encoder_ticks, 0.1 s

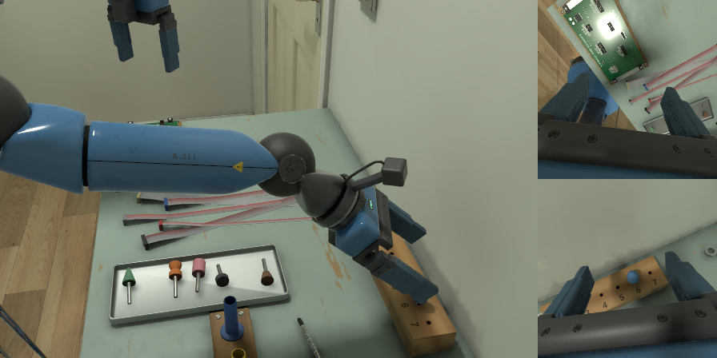R joints 41 5 74 -26 -31 -147, 456 -613 119, 42 -67 -62, -85 -53 0, 94. L joints -33 26 82 0 -106 -139, 508 -60 235, 2 -1 -100, 15 -99 2, 94. Torso joints 845. Base. Camera -34 -754 596, 63 50 -59, 61 -79 0
2517,2109,2890,1750,1692,380,94,1676,2340,2979,2049,838,469,94,845,0,0,2048

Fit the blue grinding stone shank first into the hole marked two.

2523,2129,2846,1738,1717,393,54,1676,2341,2979,2049,839,469,94,845,0,0,2048
